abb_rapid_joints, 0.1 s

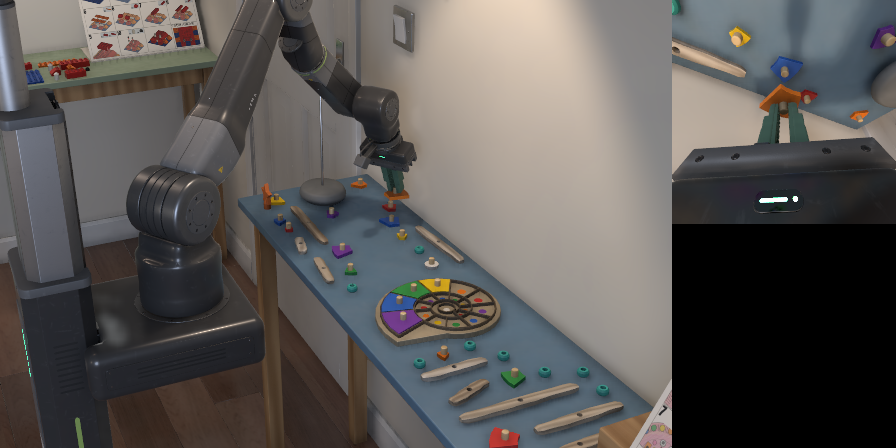R joints -34 54 78 1 27 -2, 624 301 92, 30 21 -93, -57 82 0, 11. Torso joints 481. Base. Camera -278 -1510 981, 35 83 -44, 92 -39 -2
MoveAbsJ [-33.7,53.6,77.7,1.2,27.1,-2.3], vmax, fine, tool0;
g_MoveTo 10.8;
Set_torso [481.1];
Set_base [0.0,0.0,0.0];

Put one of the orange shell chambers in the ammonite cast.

MoveAbsJ [-27.1,50.6,81.7,10.3,27.5,-22.3], vmax, fine, tool0;
g_MoveTo 0.0;
Set_base [-0.1,0.0,0.0];
